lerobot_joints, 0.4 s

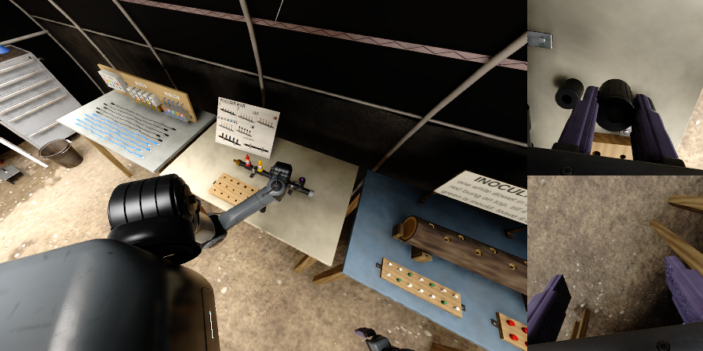R joints 7 -2 -10 92 -2 -99 12, 468 -163 925, 0 0 -100, 0 100 0, 94. L joints -2 9 18 101 38 -104 78, 373 452 943, 0 1 -100, -74 -68 -1, 34. Torso joints 597. Base. Head 73 55. Camera 181 69 1720, 16 55 -82, 96 -29 0
{"right_j1.pos": 7.3, "right_j2.pos": -1.6, "right_j3.pos": -10.3, "right_j4.pos": 91.6, "right_j5.pos": -1.7, "right_j6.pos": -99.1, "right_j7.pos": 12.1, "right_grip.pos": 100, "left_j1.pos": -2.2, "left_j2.pos": 8.8, "left_j3.pos": 17.7, "left_j4.pos": 101.1, "left_j5.pos": 38.3, "left_j6.pos": -104.3, "left_j7.pos": 77.7, "left_grip.pos": 36, "t1.pos": 597.0, "forward.pos": 0.0, "left.pos": 0.0, "turn_left.pos": 0.0, "pan.pos": 73.4, "tilt.pos": 54.9}

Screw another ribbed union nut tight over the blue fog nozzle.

{"right_j1.pos": 7.3, "right_j2.pos": -1.6, "right_j3.pos": -10.3, "right_j4.pos": 91.7, "right_j5.pos": -1.7, "right_j6.pos": -99.2, "right_j7.pos": 12.1, "right_grip.pos": 100, "left_j1.pos": 1.7, "left_j2.pos": 17.1, "left_j3.pos": 19.6, "left_j4.pos": 102.6, "left_j5.pos": 39.2, "left_j6.pos": -115.1, "left_j7.pos": 114.7, "left_grip.pos": 31, "t1.pos": 596.5, "forward.pos": -0.1, "left.pos": 0.1, "turn_left.pos": 0.0, "pan.pos": 73.4, "tilt.pos": 54.9}
